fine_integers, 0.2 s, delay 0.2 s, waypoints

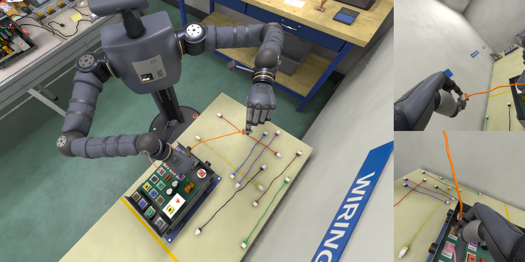R 533 47 148, -24 24 -94, 86 50 -9, 0, tips 15 39 125, 17 52 126, 6 44 68, -10 42 60, -21 40 54. L 566 246 362, 58 -35 -74, -61 41 -68, 4, tips 15 -33 124, 16 -59 126, 7 -45 63, -10 -43 56, -22 -42 51. Base. Camera 762 62 862, -44 6 -90, 30 95 -8
53287,4689,14830,-14226,-24158,-1243,0,1516,3862,12548,1651,5185,12569,639,4405,6778,-979,4211,5962,-2141,4046,5413,56552,24581,36186,-12558,23124,-8847,390,1507,-3328,12388,1609,-5916,12611,677,-4520,6252,-1007,-4330,5553,-2206,-4207,5097,0,0,0

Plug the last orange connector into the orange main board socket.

53284,4586,15109,-14193,-24318,-1168,2356,1514,2094,12440,1484,7446,12546,639,4318,7398,-979,3963,6356,-2152,3980,5818,56513,21679,35134,-13131,25145,-9388,0,1667,-4438,12035,1801,-4661,12155,673,-4524,6246,-1018,-4356,5527,-2130,-4117,5087,-1,0,-6
